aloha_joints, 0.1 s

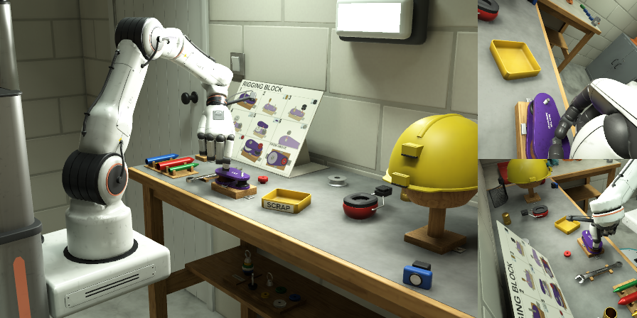R joints -22 27 88 -58 120 113, 535 106 59, 0 1 -100, -63 -78 -1, 2, tips 24 49 154, 26 82 157, 9 64 89, -15 61 80, -31 60 73. Torso joints 457. Base. Camera -511 -1127 533, 64 72 -26, 74 -67 -1
[-0.383, 0.478, 1.538, -1.004, 2.100, 1.965, 0.02, 0.024, 0.049, 0.154, 0.026, 0.082, 0.157, 0.009, 0.064, 0.089, -0.015, 0.061, 0.080, -0.031, 0.060, 0.073, 0.457, 0.000, 0.000, 0.000]

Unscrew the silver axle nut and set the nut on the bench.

[-0.458, 0.364, 1.711, -1.069, 1.846, 1.812, 0.00, 0.025, 0.056, 0.151, 0.028, 0.074, 0.152, 0.009, 0.065, 0.089, -0.015, 0.060, 0.080, -0.031, 0.060, 0.072, 0.457, 0.000, 0.000, 0.000]
